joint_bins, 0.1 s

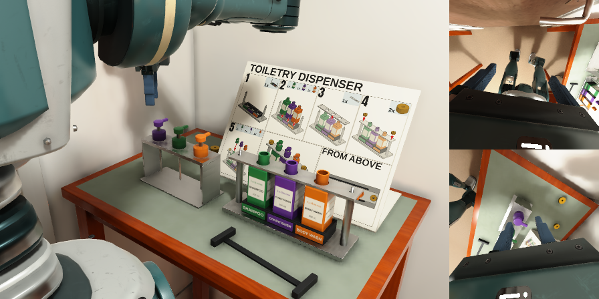R joints 54 77 -59 105 -98 88 -29, 406 -414 966, 0 0 -100, 81 -58 0, 46. L joints 167 9 -138 129 -20 50 -126, 279 73 1136, 0 0 -100, 0 -100 0, 110. Torso joints 452. Base. Camera -427 11 1257, 72 -56 -42, -61 -79 1

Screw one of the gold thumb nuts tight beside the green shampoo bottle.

129 120 127 107 126 126 81 106 128 128 128 128 128 128 128 255 128 128 128 128
